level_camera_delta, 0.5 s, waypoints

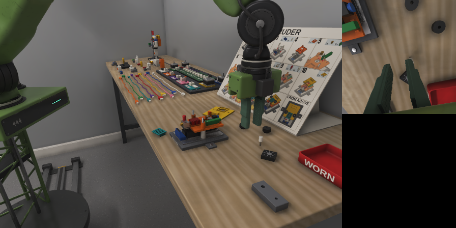R 183 262 519, -1 100 0, 94 0 33, 24. Base. Camera 317, -3 38 92, 100 7 0

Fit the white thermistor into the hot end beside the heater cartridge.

R529522490500500499500 B500500500
